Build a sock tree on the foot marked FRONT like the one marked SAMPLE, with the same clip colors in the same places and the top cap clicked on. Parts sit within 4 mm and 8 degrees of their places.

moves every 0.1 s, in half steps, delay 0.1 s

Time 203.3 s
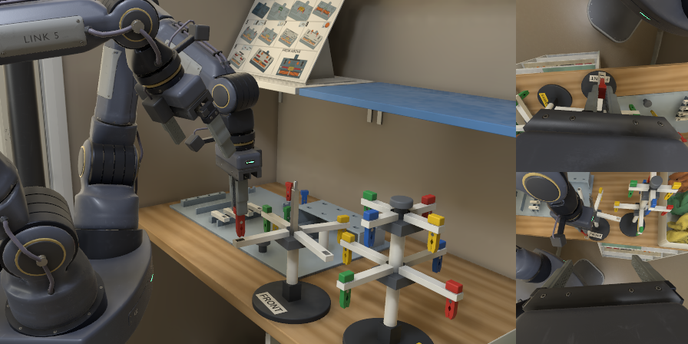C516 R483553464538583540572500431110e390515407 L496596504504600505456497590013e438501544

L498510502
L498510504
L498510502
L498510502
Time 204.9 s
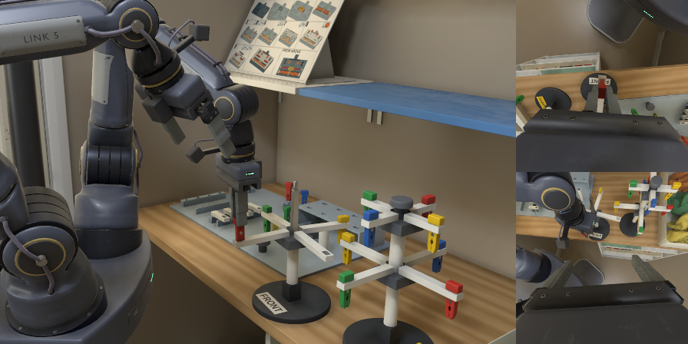C516 R483553464538583540572500431110e390515407 L496601504504600504456498590013e434501533

Le468514432
Le470520430
Le471526426
Le471532424
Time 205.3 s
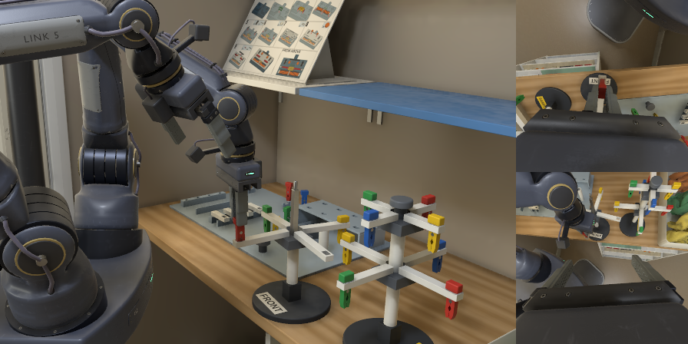C516 R483553464538583540572500431110e391515407 L496601504504600505456498590013e425505515

Le473538422
Le477544421
Le479552419
Le485558420
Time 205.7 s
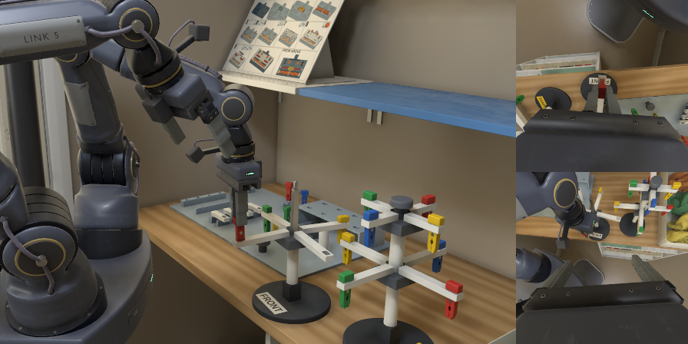C516 R483553464538583540572500431110e391515407 L496601504504600505456498590013e421511503

Le489566420
Le495572423
Le499564439
hold
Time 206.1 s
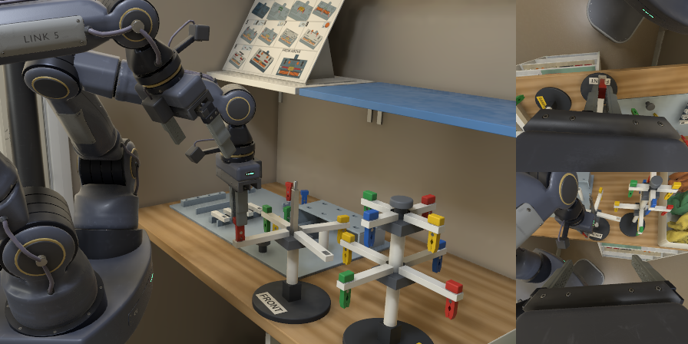C516 R483553464538583540572500431110e391515407 L496601504504600505456498590013e418525487

hold
hold
L498522504
L500542504e513490508
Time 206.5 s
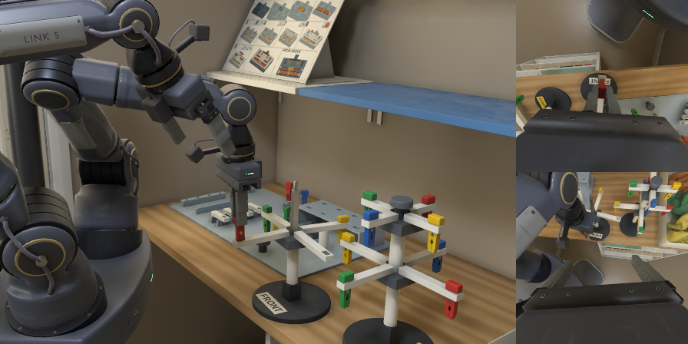C516 R483553464538583540572500431110e391515407 L496602504504600504457498590013e419529483

L502546504e518480516
L500532504500498500510e516478520
L498518504
hold
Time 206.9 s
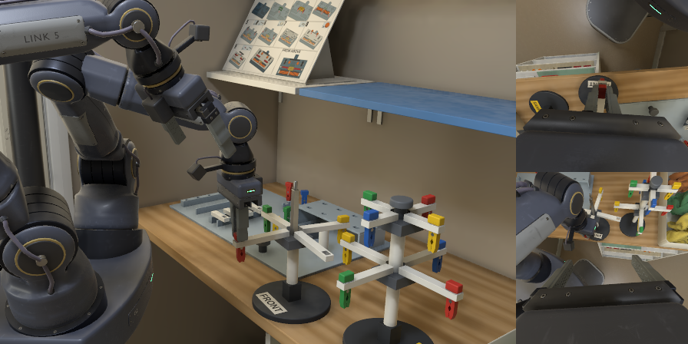C516 R483553464538583540572500431110e391514407 L496610504503600505456497590013e421526486

L498500502
L498496502
L498478502e496482520
L498458504e494464537
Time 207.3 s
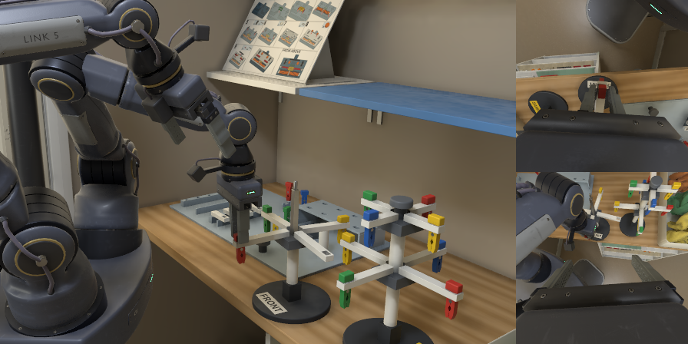C516 R483553464538583540572500431110e391515407 L496609505503600505456497590023e422525486

L502452520498498500500e500452554
L505458543498492500500e511448564
L505474579498480502500e527442582
L501490609498464504500e536444587
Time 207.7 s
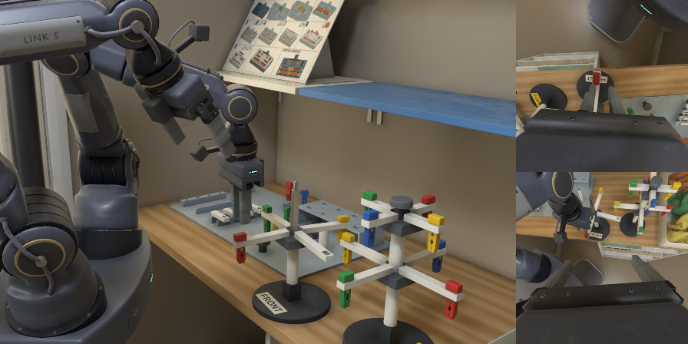C516 R483553464538583540572500431110e391515407 L497600510503600504452498588023e422516497

L498506619497446506500e540464567
L494512614495432505500e544486537
L493514606493422505500e549500514
L492514598493420505500e554506504
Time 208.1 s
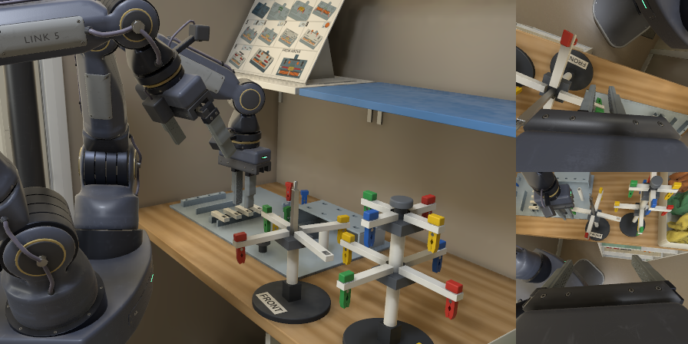C516 R483553464538583540572500431110e390515407 L496602536498600500417498555023e432508512

L495516594494416503500e560508507
L495516594492414501503e563508514
L497516590492416499500e562508519
L497516592490416499505e565510528
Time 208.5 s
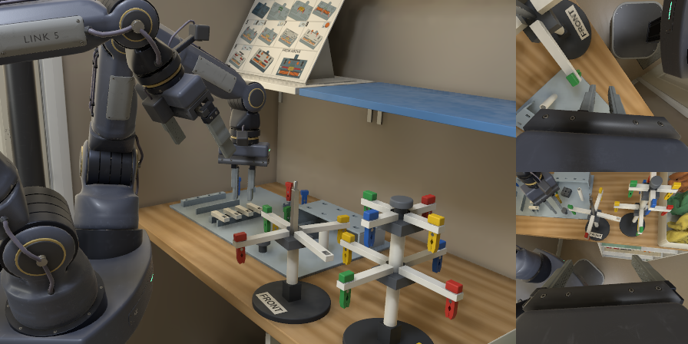C516 R483553464538583540572500431110e390515407 L496605553498600493400499505023e441509514

L497516592490418499500e564512534
L499514593492418497500e562512538
L501514593493416495500e558512539
L501514595493416493503e555514543
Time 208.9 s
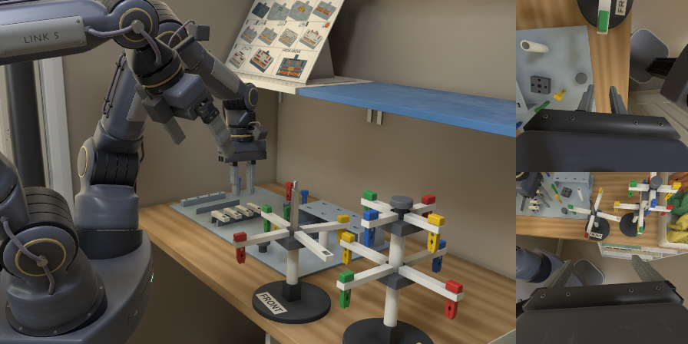C516 R483553464538583540572500431110e390515407 L496608572506599487415498447028e455511521

L499514595495418491500e553516545
L499514597497416492500e551518544
L501514597497416492500e549520546
L501514597497418492504e547524544
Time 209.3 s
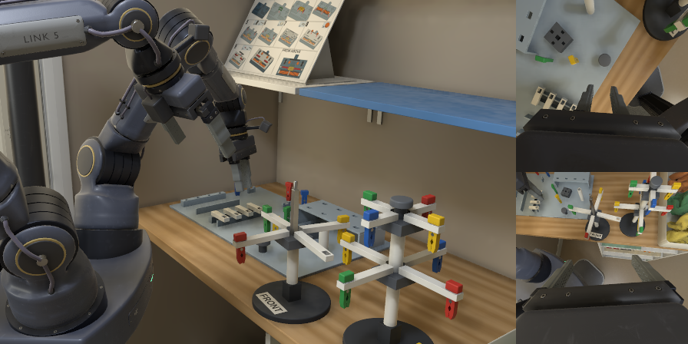C516 R483553464538583540572500431110e390515407 L496611592518598491461499408031e466514531

L500512599499418490500e546528540
L498512600501416490500e546532536
L496510600503416490500e547536532
L496510598505418491500e547540530
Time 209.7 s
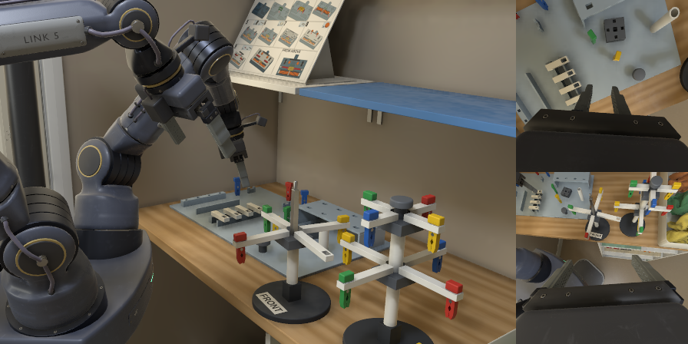C516 R483553464538583540572500431110e390515407 L496614612527596504520499402035e476520540

L496512602507416491500e549548528
L494512600507416493500e551556526
L492510602507414493500e553566526
L492508602509416493500e551572528
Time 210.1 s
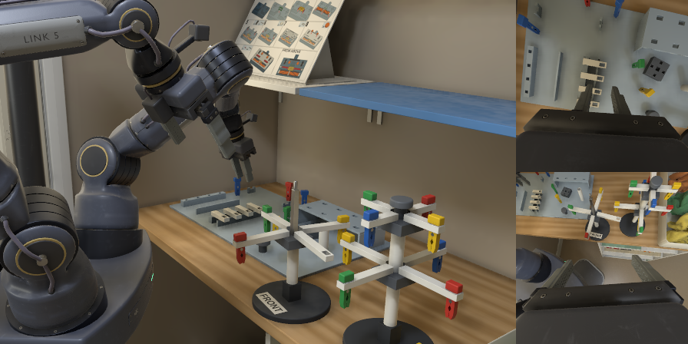C516 R483553464538583540572500431110e390515407 L495616635522594527578500437035e489533548

L490510600509416495500e551582532
L488508601510416497500e548590538
L488508603510420497500e540594551
L487510609510422497500e530596570
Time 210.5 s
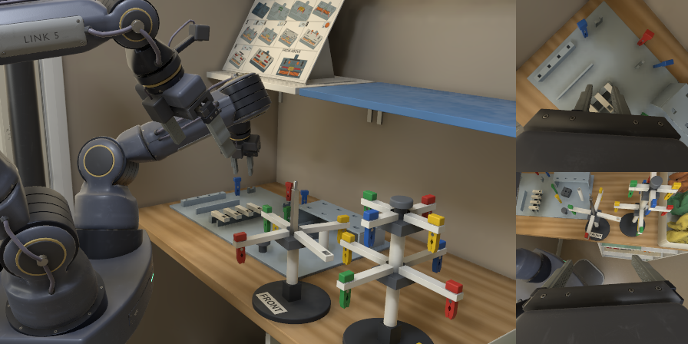C516 R483553464538583540572500431110e390515407 L494618654506592540599501484035e496546553

L486512617508430499500e513588594
L485512623506442501500e495580612
L484512617504462500500e478562614
L484514603504480500500
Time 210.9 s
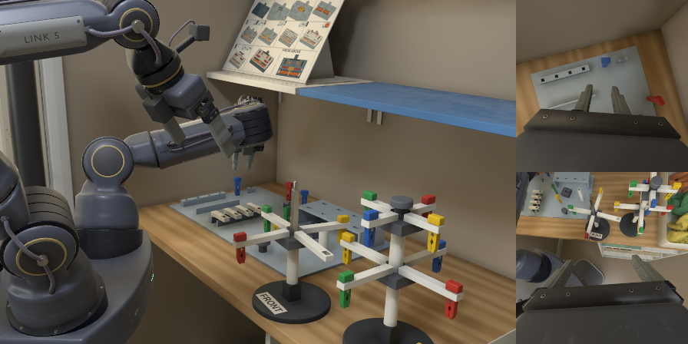C516 R483553464538583540572500431110e390515407 L491621678486589542595501530035e499565572

L487512577502492498500
L487512555
L490508529
L494506513502500498500
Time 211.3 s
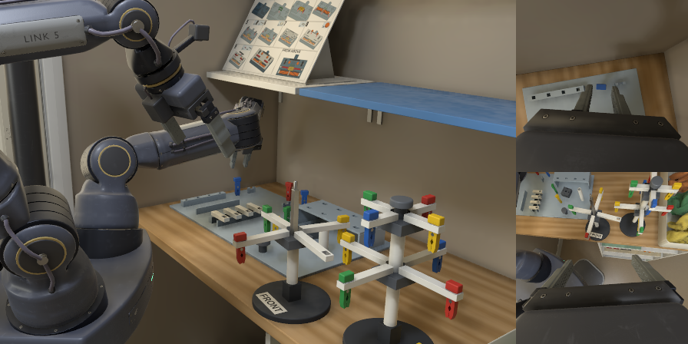C516 R483553465538583540572500431110e390515407 L488624693483589542593501536035e493571590

hold
L498500500
hold
hold
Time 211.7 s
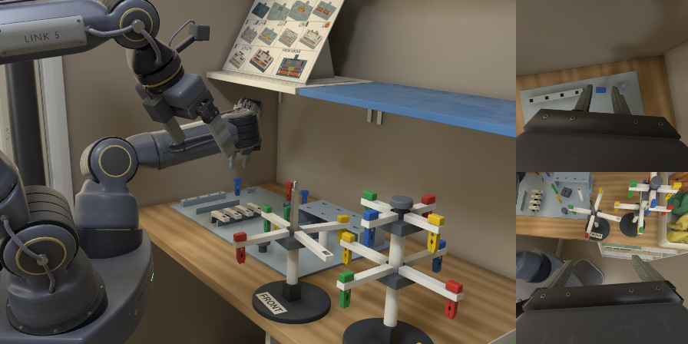C516 R483553465538583540572500431110e390515407 L488625694483589543593500536035e492572591

hold
hold
L498498498
L498498496
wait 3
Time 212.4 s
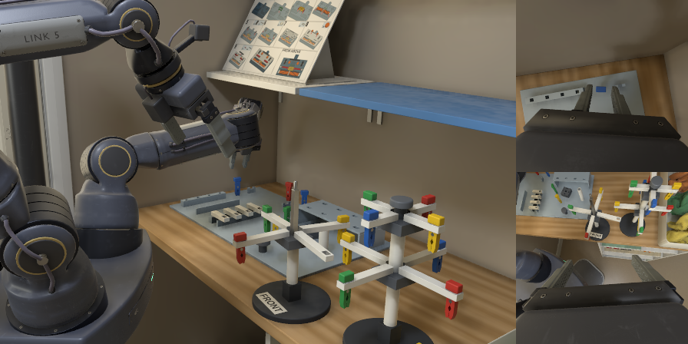C516 R483553465538583540572500431110e390515407 L488625694484589543593500536035e493572591

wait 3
Le498492502
Le492466503
Le485446504
L498498500e481442508
Le479448510
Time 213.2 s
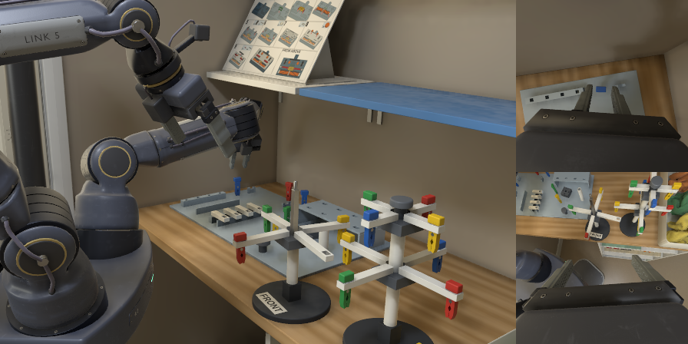C516 R483553465538583540572500431110e390515407 L488625694484589543593500536035e491565591

Le474450513
Le472454515
Le470458515
Le468460516
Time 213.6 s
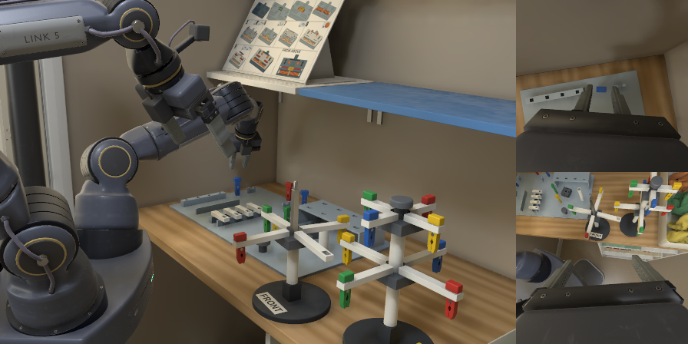C516 R483553465538583540572500431110e390515407 L488625694484589543593500536035e486555593

Le466464518
Le465468520
Le465472522
Le465476522
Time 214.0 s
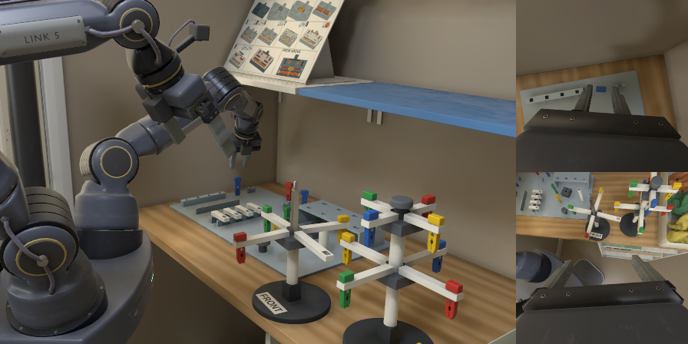C516 R483553465538583540572500431110e390515407 L488625694484589543593500536035e479547597

Le463478522
Le463482522
Le465486522
hold
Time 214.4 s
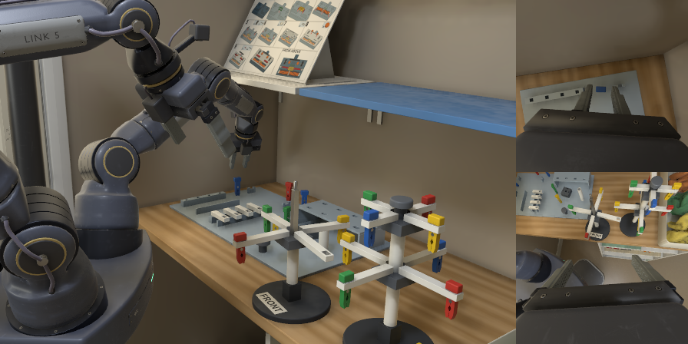C516 R483553465538583540572500431110e390515407 L488625694484589543593500536035e471542602

L498498500
hold
hold
L496516500500496500500
L496534500500490500500
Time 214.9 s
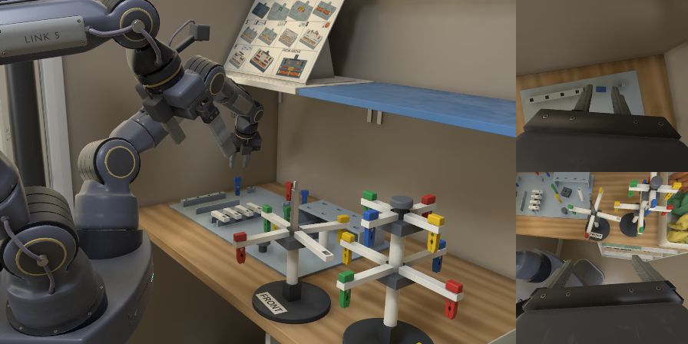C516 R483553465538583540572500431110e390515407 L488625694484589543593500536035e468541603

L498546500
L498542502500496500500
L498532500
L498522500500500500480
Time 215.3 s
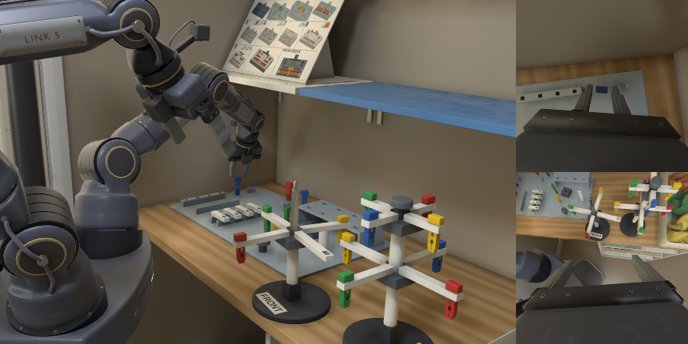C516 R483553465538583540572500431110e390515407 L488633694481589542591500541035e471546605

L498512500
hold
hold
L498498498
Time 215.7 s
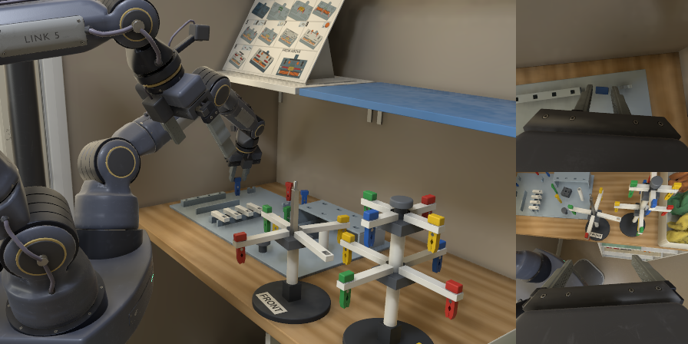C516 R483553465538583540572500431110e390515407 L488636694481589542591500541028e471548605

hold
L498496500
L496484498
L495470491
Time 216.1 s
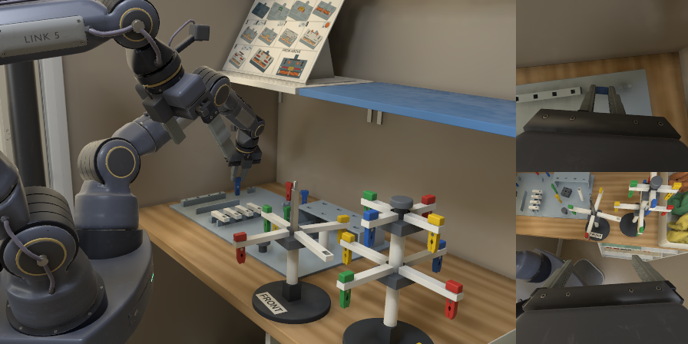C516 R483553465538583540572500431110e390515407 L488636694481589542591500541023e471548605

L490460465
L482460433
L477452403
L477448385
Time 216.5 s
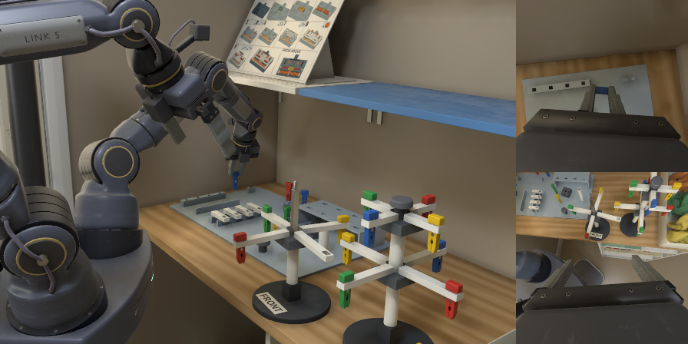C516 R483553465538583540572500431110e390515407 L485628684481589542591500540023e470538599

L483446375
L487448370e457416418
L494448368
L496448369
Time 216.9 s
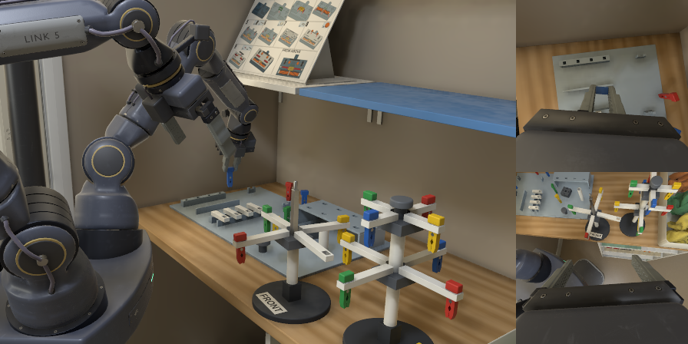C516 R483553464538583540572500431110e390515407 L483616655482589542592500540023e460515578

L501450369
L505450370
L511452372
L516450369500502500500
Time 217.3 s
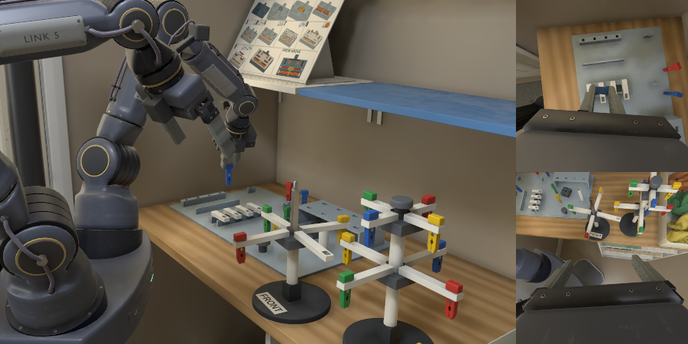C516 R483553464538583540572500431110e390515407 L484607631482589542592500540023e450507568

L522452370500508502500
L527452374500518502500
L533454373498530502500
L537456377498540502500
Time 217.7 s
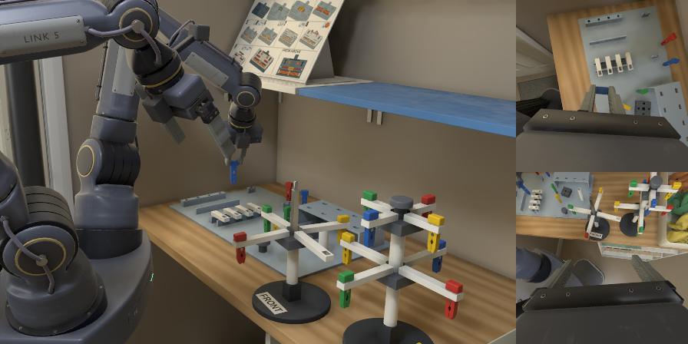C516 R483553464538583540572500431110e390515407 L490596600487589544596500528023e432501565

L542458380500546502500
L546458381500550502500
L551458377500552504500
L553462379500554504500
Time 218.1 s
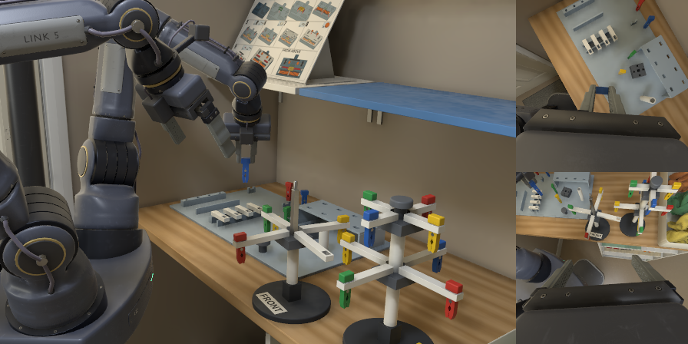C516 R483553464538583540572500431110e390515407 L498589579499589546600502498023e429501565

L557466378500554502500
L558468382500552502500
L562470383500552502500
L566474383500554502500
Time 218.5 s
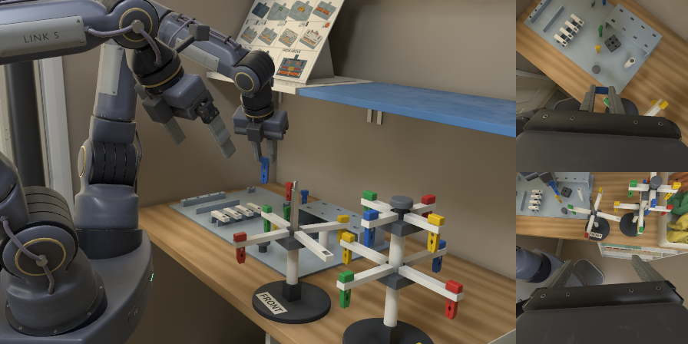C516 R483553464538583540572500431110e390515407 L511581553514589543592504460023e433500555

L568480385500552500500
L570484385500552500500
L570490382500552500500
L570498383500550500500
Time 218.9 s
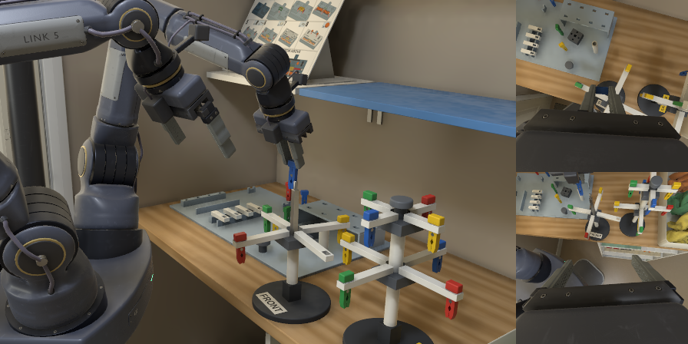C516 R483553464538583540572500431110e390515407 L527577525530589535567506426023e443502540

L567510381500544500500
L558524382500536500500
L537542396500522500500
L514554413500510500500
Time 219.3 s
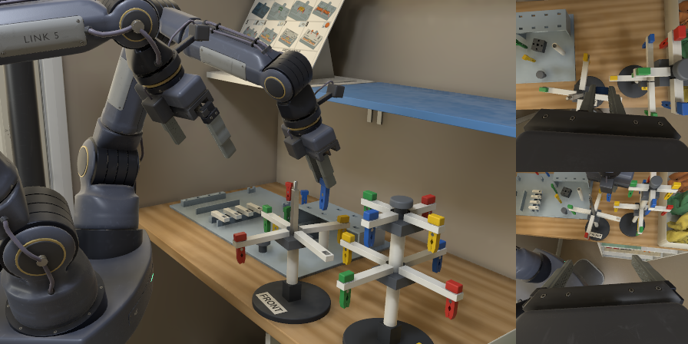C516 R483553464538583540572500431110e390515407 L539581503537589527547507412023e452507530

L495554439500504498500
L484546462
L484532484
L491518495
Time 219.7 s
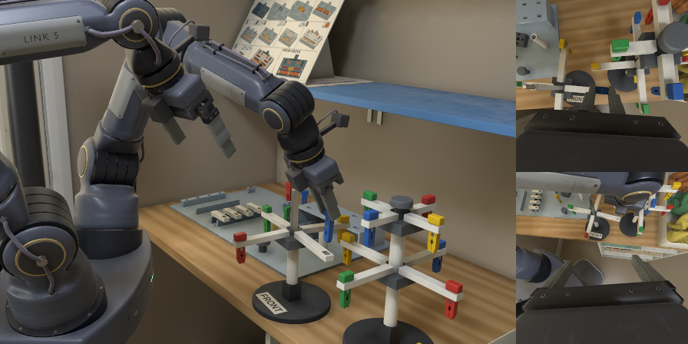C516 R483553464538583540572500431110e390515407 L538592490538589526544507411023e456512519

L496508502
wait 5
L498498504
hold
L498498504
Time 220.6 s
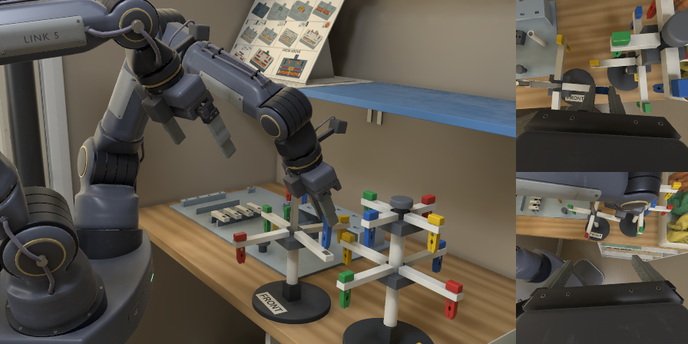C516 R483553464538583540572500431110e390515407 L537593490538589526544507411023e456512518

L498498504
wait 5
L498502502
L500506500496500498500
L500508498
L498508500
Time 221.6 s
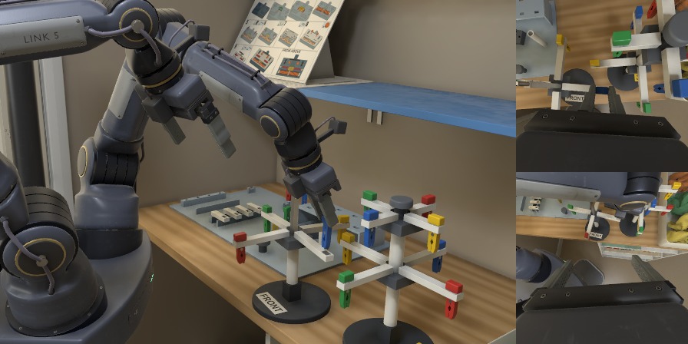C516 R483553464538583540572500431110e390515407 L537594490538589525544506411023e456512518

L498510502
L498510504
L498508504
L498508502
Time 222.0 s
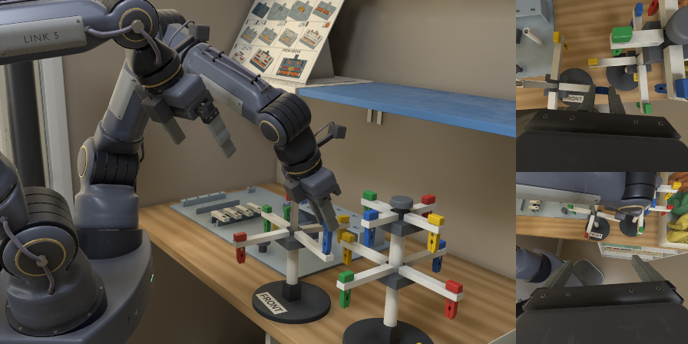C516 R483553464538583540572500431110e390515407 L538596490539589525544505411023e456513518

L498508502
L498508504
L498508504
L498510504
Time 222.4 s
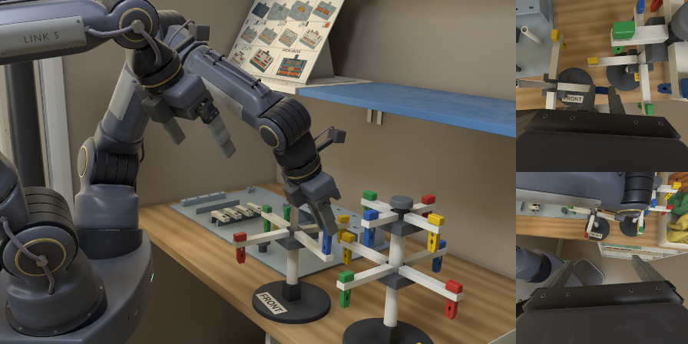C516 R483553464538583540572500431110e390515407 L538598490539589525544505411023e457513517

L498508502
hold
hold
hold
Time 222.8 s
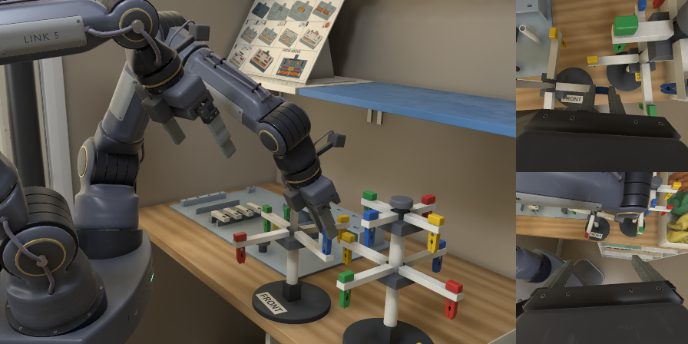C516 R483553464538583540572500431110e390515407 L538600490539589525544505411023e457513517

L498520504
L497540506
L497544506
L498532504498502500510
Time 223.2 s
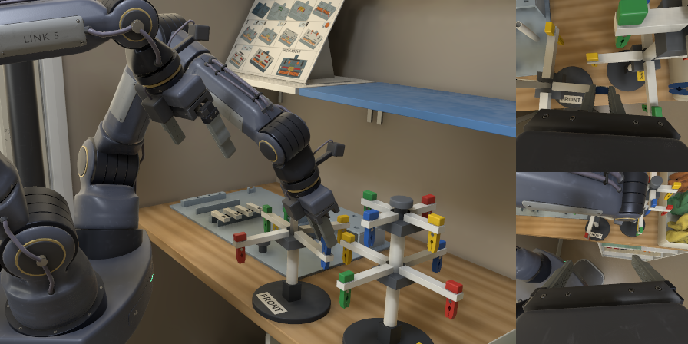C516 R483553464538583540572500431110e390515407 L538606490539589525544505411023e458515515

L498518504
L498506504500500500500
L498500502
hold
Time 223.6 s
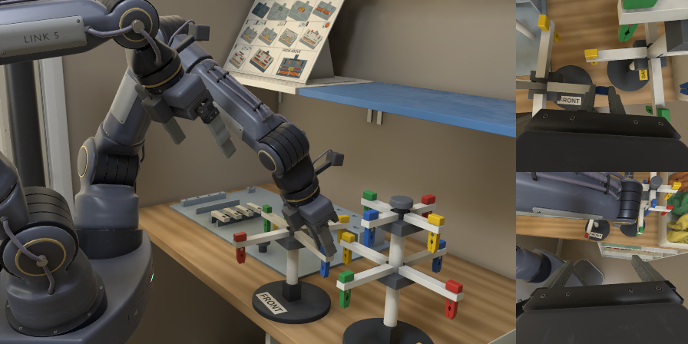C516 R483553464538583540572500431110e390515407 L537609491539589524544505410025e459516515

hold
L496494502
L486474496
L479452493
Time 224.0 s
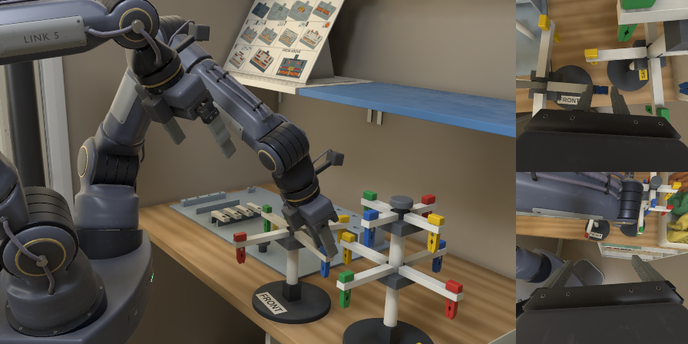C516 R483553464538583540572500431110e390515407 L537608490539589524544505410033e459516514

L481440504
L493444525
L513460562
L527476592498500502500
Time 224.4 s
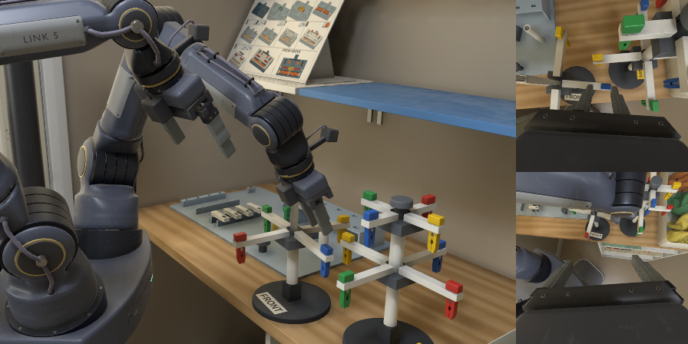C516 R483553464538583540572500431110e390515407 L535597493539589524544505410033e454511519

L535492615496500503500
L533504625496500503504
L529514628496500503500
L525520630493500505506
